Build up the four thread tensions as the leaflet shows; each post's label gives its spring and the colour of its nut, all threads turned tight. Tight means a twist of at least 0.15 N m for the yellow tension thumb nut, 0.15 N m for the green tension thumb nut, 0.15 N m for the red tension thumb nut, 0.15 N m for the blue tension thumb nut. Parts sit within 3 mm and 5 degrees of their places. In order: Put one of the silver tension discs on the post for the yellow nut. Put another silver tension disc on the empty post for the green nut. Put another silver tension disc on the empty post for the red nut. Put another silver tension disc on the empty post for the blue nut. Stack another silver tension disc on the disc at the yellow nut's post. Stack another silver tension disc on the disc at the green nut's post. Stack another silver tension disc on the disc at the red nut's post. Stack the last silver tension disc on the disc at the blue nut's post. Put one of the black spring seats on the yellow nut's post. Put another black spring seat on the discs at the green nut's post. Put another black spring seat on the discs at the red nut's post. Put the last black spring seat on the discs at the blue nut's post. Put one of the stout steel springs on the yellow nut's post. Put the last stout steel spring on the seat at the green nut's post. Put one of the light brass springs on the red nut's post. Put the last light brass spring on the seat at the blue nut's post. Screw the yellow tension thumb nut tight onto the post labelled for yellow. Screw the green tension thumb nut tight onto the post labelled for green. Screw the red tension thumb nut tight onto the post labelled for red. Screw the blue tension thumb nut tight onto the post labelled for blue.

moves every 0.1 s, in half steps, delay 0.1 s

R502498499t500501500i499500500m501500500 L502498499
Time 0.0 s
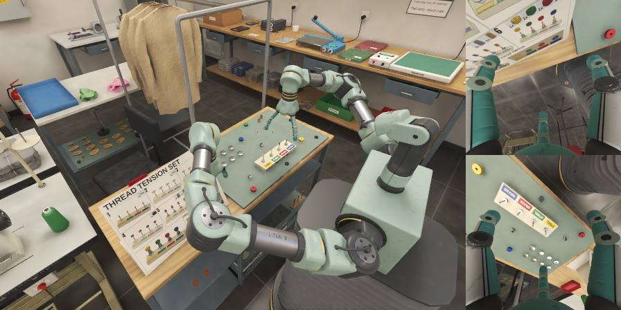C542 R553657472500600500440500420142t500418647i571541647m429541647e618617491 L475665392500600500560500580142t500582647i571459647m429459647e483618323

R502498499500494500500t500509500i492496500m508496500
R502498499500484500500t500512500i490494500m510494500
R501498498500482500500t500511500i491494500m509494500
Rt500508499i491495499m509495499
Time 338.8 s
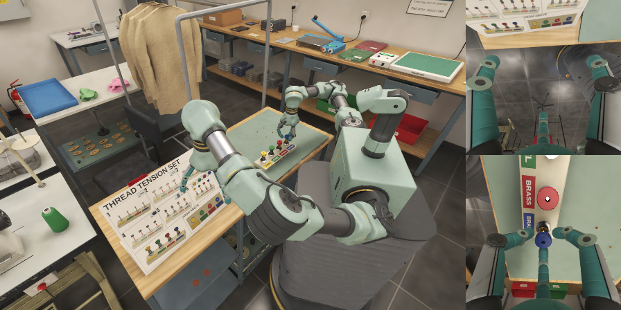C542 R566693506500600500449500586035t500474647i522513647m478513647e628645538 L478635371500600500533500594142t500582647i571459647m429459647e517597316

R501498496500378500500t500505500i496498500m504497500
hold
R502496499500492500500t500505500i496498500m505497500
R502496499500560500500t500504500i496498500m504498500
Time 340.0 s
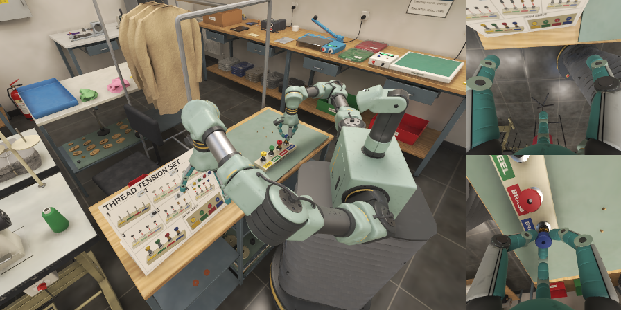C542 R567693506500600500523500597022t500481646i517509646m484508646e628645538 L478635371500600500533500594142t500582647i571459647m429459647e517597316

R501496498500648500500
R501496498500648500500
R502496499500648500500
R502496501500648500500
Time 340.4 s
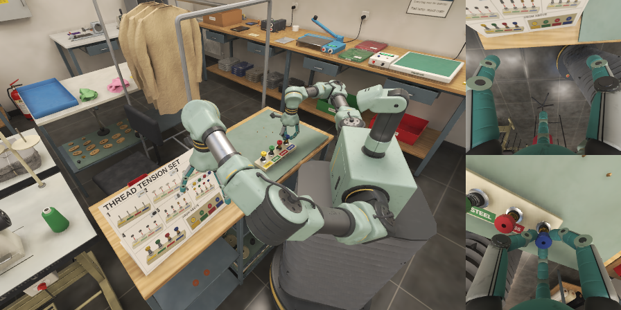C542 R566693505500600500587500549021t500481646i517509646m484508646e628645538 L478635371500600500533500594142t500582647i571459647m429459647e517597316

R502496501500648500500
R502496499502648501500
R502496499502648501500
R502496499500648500500
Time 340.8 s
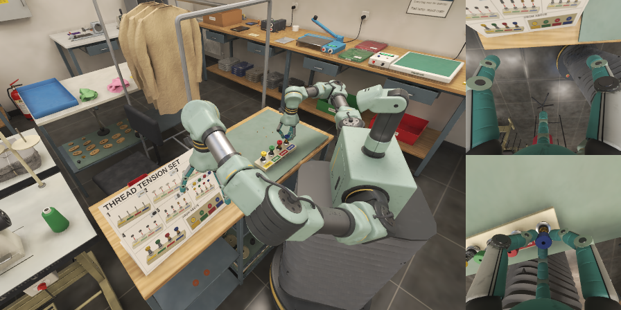C542 R566693506500600500595500470021t500481646i516509646m484508646e628645538 L478635371500600500533500594142t500582647i571459647m429459647e517597316

R502496499500648500500
R502496499500648500500
R502496499500648500500t500509496i489493494m512496494
R504496499500648500500
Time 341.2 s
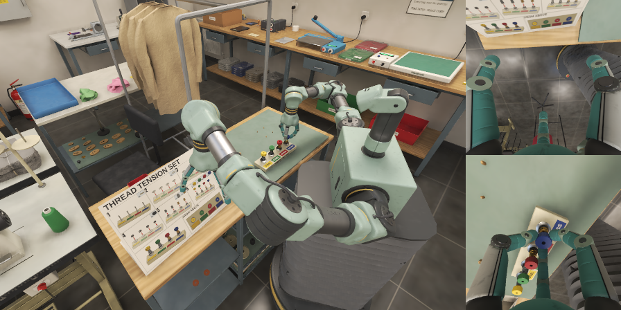C542 R566693506500600500543500409021t500481646i517510646m484508646e628645538 L478635371500600500533500594142t500582647i571459647m429459647e517597316

R504496499500648500500e498494499 Le499502504
R505496497500648500500
R503496497500650500500
R503496497500656500500
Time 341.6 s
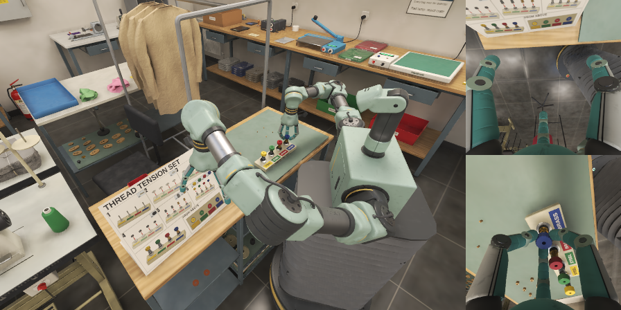C542 R566693506500600500465500406021t500481646i517509646m484509646e628645538 L478635371500600500533500594142t500582647i571459647m429459647e517597316

R503496497498650499500
R503496497498648499500
R503494497500624500500
R503494497500580500500
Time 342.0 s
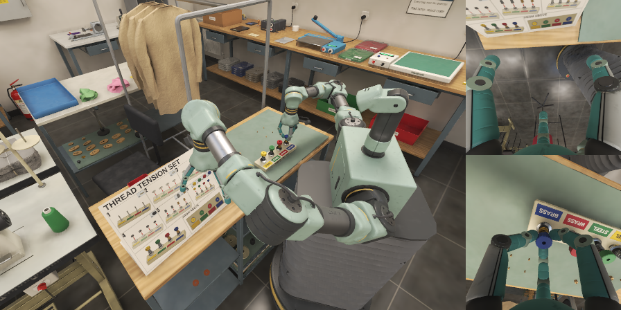C542 R566694506500600500407500464021t500481645i517509646m484509646e628645538 L478635371500600500533500594142t500582647i571459647m429459647e517597316

hold
hold
hold
hold
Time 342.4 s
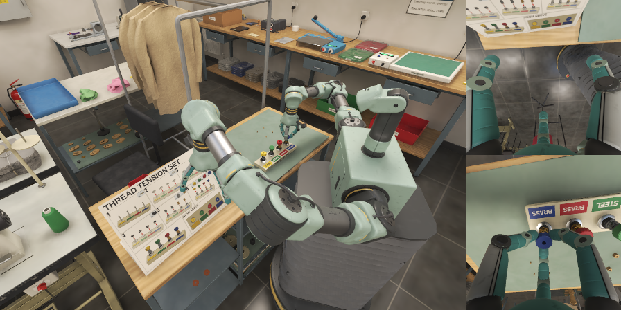C542 R566693506500600500401500488021t500481645i517509646m484509646e628645538 L478635371500600500533500594142t500582647i571459647m429459647e517597316

R501496496500496500500t500506497i491494495m508495496
R501496496500486500500t500502499i497498499m503498499
R501496496500448500500t500499500i501500500m499500500
R503496497500406500500t500498500i502501500m498502500
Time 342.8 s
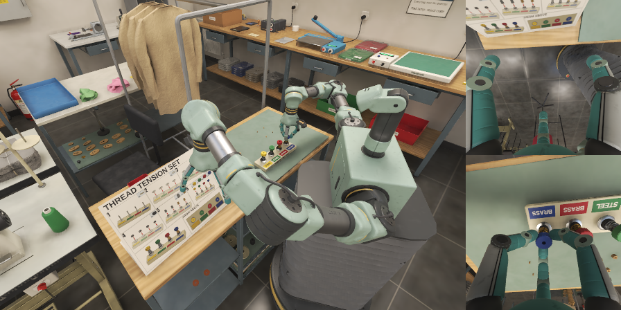C542 R566693506500600500402500480023t500480646i517510646m483509646e628645538 L478635371500600500533500594142t500582647i571459647m429459647e517597316

R503496497502372501500t500497500i503501500m498503500
R501496498502358501500t500497500i503502500m499503500
R501496498502354501500
R501498498500354500500t500498500m498501500
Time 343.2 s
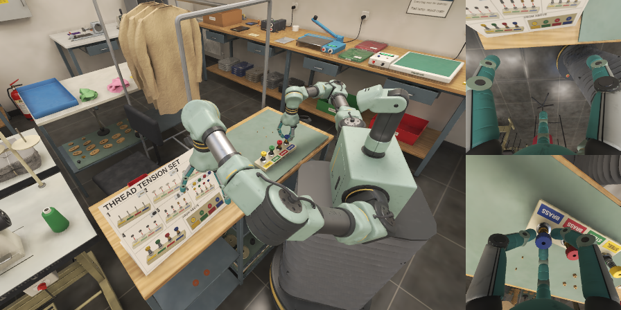C542 R566693506500600500441500419030t500477646i521512646m481512646e628645538 L478635371500600500533500594142t500582647i571459647m429459647e517597316

R501498498500354500500t500498500i501501500m497501500
R502498499500352500500i501501500
R502496499500352500500t500498500
R502496499502352501500t500499501
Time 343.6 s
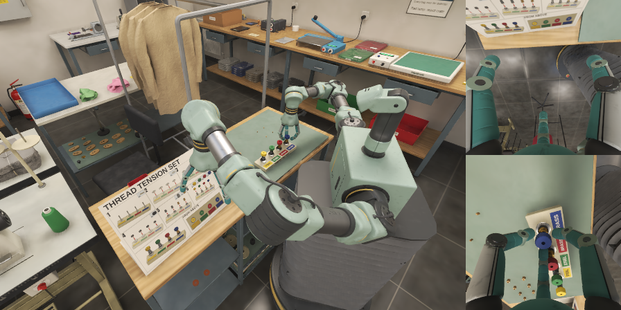C542 R567693506500600500519500402034t500475646i522513646m478513646e628645538 L478635371500600500533500594142t500582647i571459647m429459647e517597316

R501496498502352501500t500499501
R501498498502352501500
R501498496500352500500
R501498496500354500500
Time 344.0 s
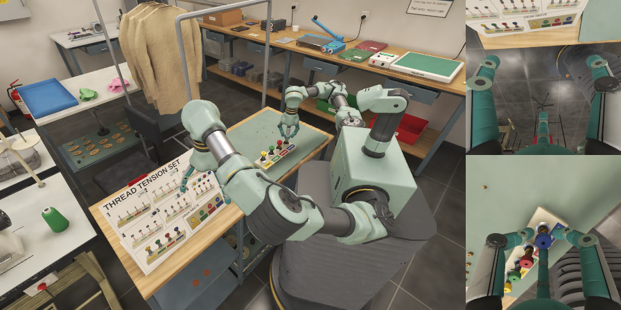C542 R566693506500600500585500447035t500474647i522513646m478513646e628645538 L478635371500600500533500594142t500582647i571459647m429459647e517597316

R501496496500354500500
R502496499500354500500
R502496499500352500500
R502498499500352500500
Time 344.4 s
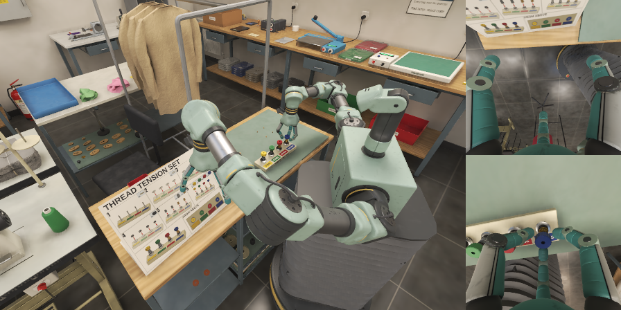C542 R566693506500600500597500526035t500474647i522513646m478513646e628645538 L478635371500600500533500594142t500582647i571459647m429459647e517597316

R501498498502352501500
R501498498502352501500
R501498498500352500500
R503498497500354500500
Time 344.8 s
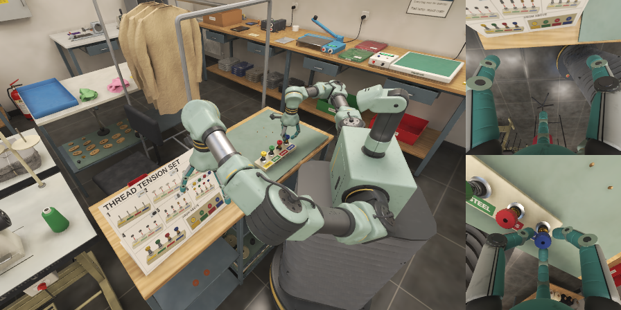C542 R566693506500600500547500589035t500474647i522513646m478513646e628645538 L478635371500600500533500594142t500582647i571459647m429459647e517597316

R503496497500354500500
R502496499500354500500
R501496498500352500500
R501498498500352500500
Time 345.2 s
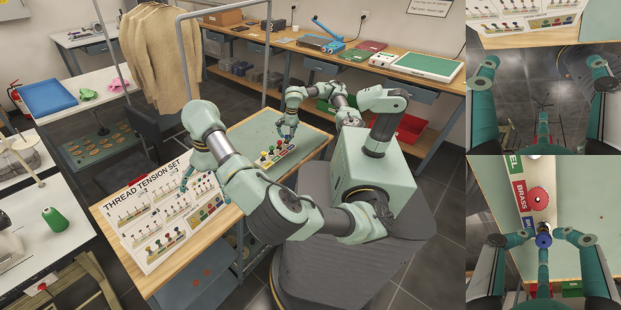C542 R567693506500600500467500594035t500474647i522513646m478513646e628645538 L478635371500600500533500594142t500582647i571459647m429459647e517597316

R501498498500352500500
R501498498500360500500t500504500i498498501m503498500
R501496498502402501500t500505500i497498500m504498500
R501496498502456501500t500505500i497498500m504498500
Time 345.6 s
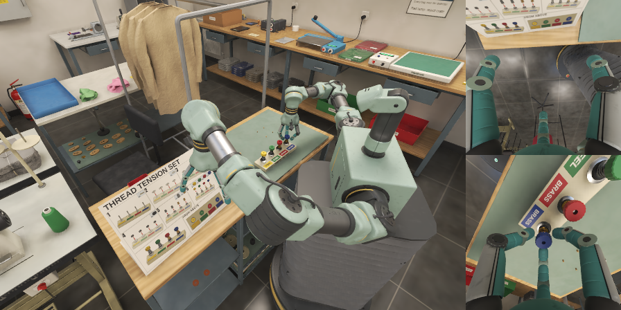C542 R566693506500600500411500546031t500477647i521512647m480512646e628645538 L478635371500600500533500594142t500582647i571459647m429459647e517597316

R503498497500528500500t500505500i496497500m504498500
R503498497500586500500i496498500m504498500
R503498497500626500500t500503498i496498498m503498498
R501498498500642500500t500506497i493496496m507496496
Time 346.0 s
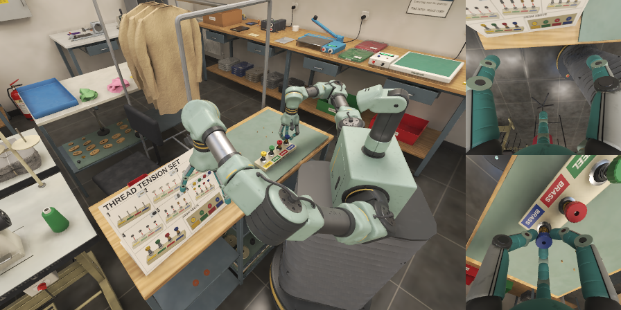C542 R567693506500600500429500570024t500481647i518510647m483510647e628645538 L478635371500600500533500594142t500582647i571459647m429459647e517597316

R501498498500646500500t500507497i491496496m507495496
R501496498500648500500t500508497i490495495m508495496
R501496498500648500500t500509496i489495495m509495496
R501496498499648502500t500510496i488494494m511494495
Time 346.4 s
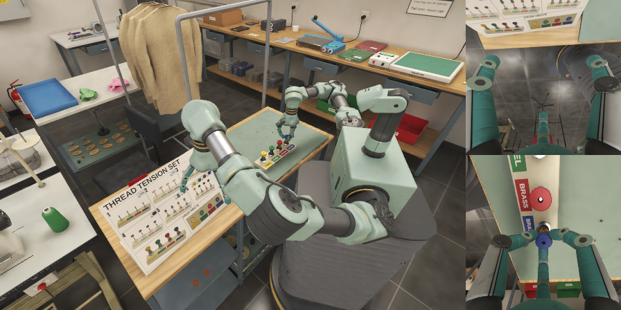C542 R567694506500600500503500600022t500481646i517509646m484509645e627646538 L478635371500600500533500594142t500582647i571459647m429459647e517597316

R501496498501648502500
R502496501502648501500e498494499 Le497504503
R502496501500648500500
R502496501500650500500
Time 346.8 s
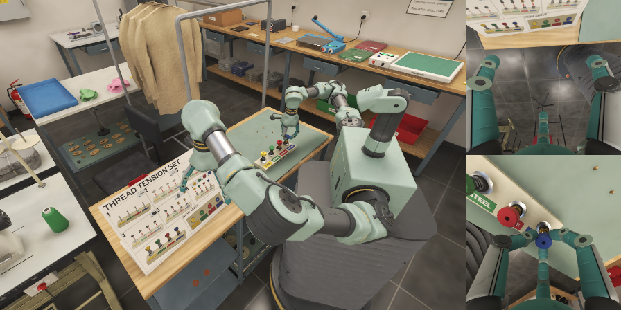C542 R566694505500600500573500568021t500481646i517509646m484509646e628645538 L478635371500600500533500594142t500582647i571459647m429459647e517597316

R502496501500654500500
R502496501500650500500
R502496499500650500500
R502496499500648500500
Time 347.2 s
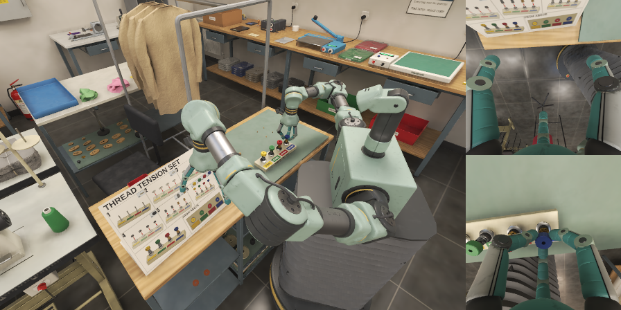C542 R566694506500600500600500490021t500481646i517509646m484509646e628645538 L478635371500600500533500594142t500582647i571459647m429459647e517597316

R502496499500648500500
R504496499500648500500
R504496499500648500500
R504496499500648500500
